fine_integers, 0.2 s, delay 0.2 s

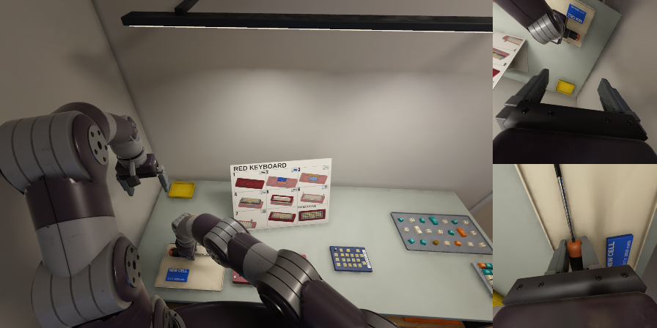R 378 245 880, 0 6 -100, -100 0 0, 26. L 432 334 1221, 0 0 -100, -21 98 0, 94. Base. Head 4 45. Camera 24 8 1765, 70 4 -71, 6 -100 0
37771,24535,87960,-21984,21928,653,2640,43189,33408,122112,-3390,31224,32,9400,0,0,0,615,7934

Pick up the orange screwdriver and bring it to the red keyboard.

37746,23516,93631,-21789,21733,1058,1641,43197,33407,122110,-3391,31223,41,9400,5,1,0,615,7934
